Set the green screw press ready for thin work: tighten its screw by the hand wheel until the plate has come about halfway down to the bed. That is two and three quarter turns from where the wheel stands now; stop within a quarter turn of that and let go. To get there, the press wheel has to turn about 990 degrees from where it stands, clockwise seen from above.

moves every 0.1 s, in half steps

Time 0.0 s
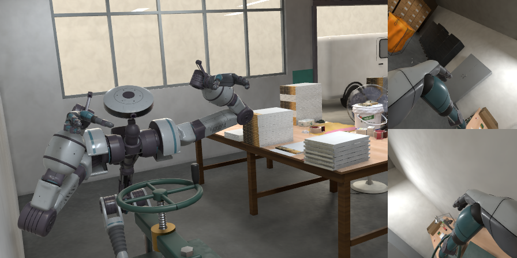C510 R405553599576520439441485421119t521486652i530630654m506630655e335644612 L539534695511522403401503489119t521513652i530370654m506370654e561586822

hold
L504512496500504500500t500497501i500503501m500504500
L511530488497510500500t500493501i500507501m500507500
L521550479494516500500t500490501i500510501m500510500
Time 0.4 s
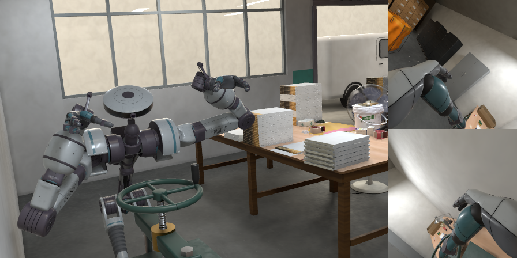C510 R405553599577520439441485421119t521486652i530630654m506630655e335644612 L539538694507521402400504494112t522508653i530376655m506375654e564592820

L527564470494520500500t500489500i500510500m500511500
L529576461494522500500t500490500i500510500m500511500e521666433
L523586450496524498500t500490500i500510500m500511500
L515590439496526498500t500489500i500511500m500511500
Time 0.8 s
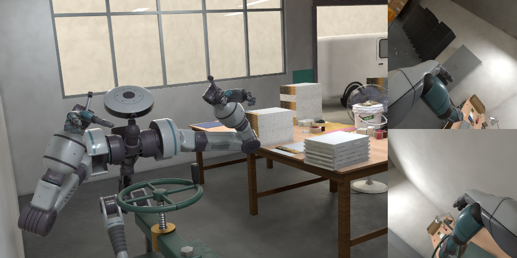C510 R405553599576520439441485421119t521486652i530630654m506630655e335644612 L544552686492518402400504509089t522497653i530388655m506387654e568626807

L505586431496526501500t500489500i500510500m500511500
L495578422497526503500t500488500i500510500m500511500
L481568415499524501500t500489500i500510500m500511500
L467554412501522501500t500490500i500510500m500506500
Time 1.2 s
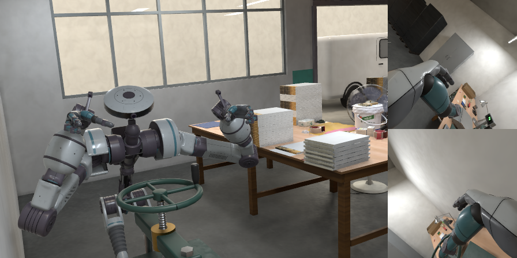C510 R405553599576520439440485421119t521486652i530630654m506630655e335644612 L542571668472517405404504529058t522482653i530402655m506403655e566645800

L453538408504522502500t500498500i500505500m500505500
L451524415504518502500t500498500i500504500m500504500
L457512434504514502500t500498500
L465504448504510504500t500496499i500505499m500501499e515490439
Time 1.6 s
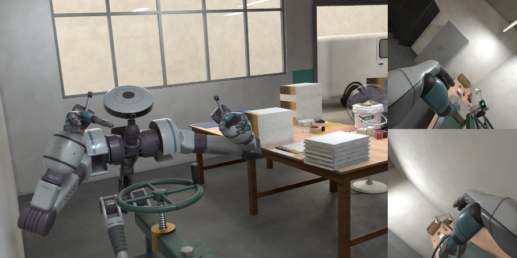C510 R405553599576520439440485421119t521486652i530630654m506630655e335643612 L533576653462519410408502539051t522479653i530407655m506407654e570634796

L466502453504510504500t499500500i500501500m500501500e507534405
L459500445505510503500t500499500i500499500m500499500e502552373
L450494438507510502500i500498500m500500501e499534361
L439488431510512502500
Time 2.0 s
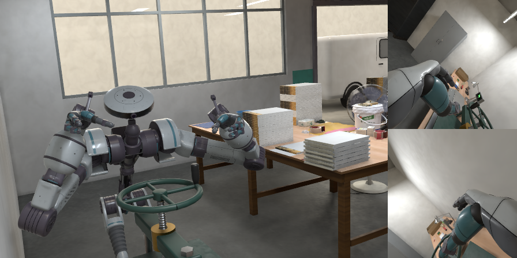C510 R405553599576520439440485421119t521486652i530630654m506630655e335644612 L522575640454522414412497547049t521477653i530408655m506407655e571642772

L429482427511512503500
L424478423514512504500
L421474423515510502500
L423472426517510504500
